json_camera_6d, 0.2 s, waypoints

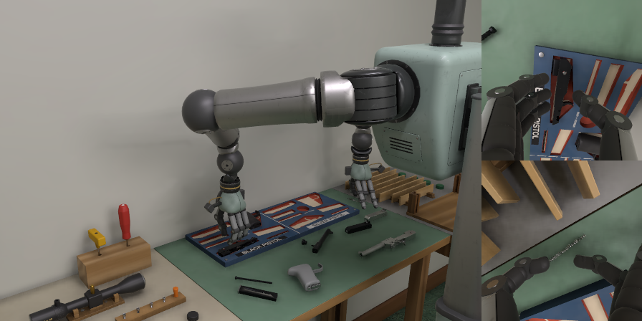R 449 145 1840, 1 95 32, 20 31 -93, 30, tips 0 -25 129, 23 103 129, 0 23 131, -23 102 129. L -33 222 1444, -1 94 34, -68 -26 69, 29, tips 0 24 145, 23 -26 146, 0 -22 146, -23 -22 146. Base. Camera 739, 0 -95 -32
{"right": {"position": [0.449, 0.145, 1.840], "rotation": [0.981, -0.072, 0.182, 0.195, 0.310, -0.930], "gripper": 0.030, "thumb": [0.000, -0.025, 0.129], "index": [0.023, 0.103, 0.129], "middle": [0.000, 0.023, 0.131], "ring": [-0.023, 0.102, 0.129]}, "left": {"position": [-0.033, 0.222, 1.444], "rotation": [-0.736, 0.220, -0.640, -0.677, -0.258, 0.689], "gripper": 0.029, "thumb": [0.000, 0.024, 0.145], "index": [0.023, -0.026, 0.146], "middle": [0.000, -0.022, 0.146], "ring": [-0.023, -0.022, 0.146]}, "base": [0.000, 0.000, 0.000]}

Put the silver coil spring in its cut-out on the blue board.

{"right": {"position": [0.448, 0.145, 1.840], "rotation": [0.981, -0.071, 0.182, 0.195, 0.310, -0.930], "gripper": 0.029, "thumb": [0.000, -0.024, 0.129], "index": [0.023, 0.103, 0.129], "middle": [0.000, 0.023, 0.131], "ring": [-0.023, 0.102, 0.129]}, "left": {"position": [-0.034, 0.216, 1.440], "rotation": [-0.736, 0.219, -0.641, -0.677, -0.256, 0.690], "gripper": 0.030, "thumb": [0.000, 0.025, 0.145], "index": [0.023, -0.025, 0.146], "middle": [0.000, -0.022, 0.146], "ring": [-0.023, -0.023, 0.146]}, "base": [0.000, 0.000, 0.000]}
